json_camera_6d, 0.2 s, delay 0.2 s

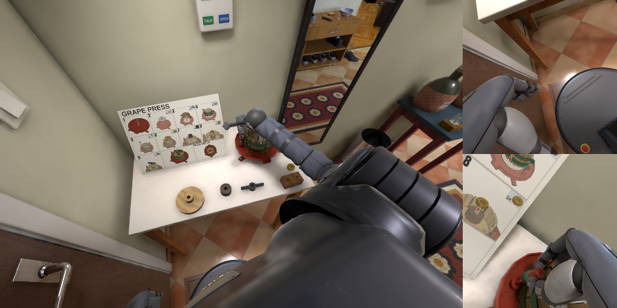R 45 -94 848, 0 56 83, -26 -80 54, 5, tips 16 32 124, 16 61 126, 7 45 62, -10 43 56, -22 42 51. L -201 460 515, 39 78 50, 44 32 -84, 96, tips 15 12 123, 21 -106 124, 4 -106 125, -13 -107 122, -28 -104 102. Base. Head -39 53. Camera 743, -2 -60 -80
{"right": {"position": [0.045, -0.094, 0.848], "rotation": [-0.966, 0.216, -0.140, -0.257, -0.801, 0.540], "gripper": 0.005, "thumb": [0.016, 0.032, 0.124], "index": [0.016, 0.061, 0.126], "middle": [0.007, 0.045, 0.062], "ring": [-0.010, 0.043, 0.056], "little": [-0.022, 0.042, 0.051]}, "left": {"position": [-0.201, 0.460, 0.515], "rotation": [0.811, -0.542, 0.218, 0.440, 0.321, -0.839], "gripper": 0.096, "thumb": [0.015, 0.012, 0.123], "index": [0.021, -0.106, 0.124], "middle": [0.004, -0.106, 0.125], "ring": [-0.013, -0.107, 0.122], "little": [-0.028, -0.104, 0.102]}, "base": [0.000, 0.000, 0.000], "head": [-0.679, 0.924]}

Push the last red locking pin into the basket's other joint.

{"right": {"position": [0.039, -0.104, 0.825], "rotation": [-0.958, 0.235, -0.164, -0.287, -0.792, 0.539], "gripper": 0.026, "thumb": [0.016, 0.016, 0.124], "index": [0.016, 0.078, 0.126], "middle": [0.007, 0.044, 0.068], "ring": [-0.010, 0.042, 0.060], "little": [-0.022, 0.040, 0.054]}, "left": {"position": [-0.201, 0.460, 0.515], "rotation": [0.812, -0.542, 0.219, 0.440, 0.320, -0.839], "gripper": 0.096, "thumb": [0.015, 0.012, 0.123], "index": [0.021, -0.106, 0.124], "middle": [0.004, -0.106, 0.125], "ring": [-0.013, -0.107, 0.122], "little": [-0.028, -0.104, 0.102]}, "base": [0.000, 0.000, 0.000], "head": [-0.679, 0.924]}
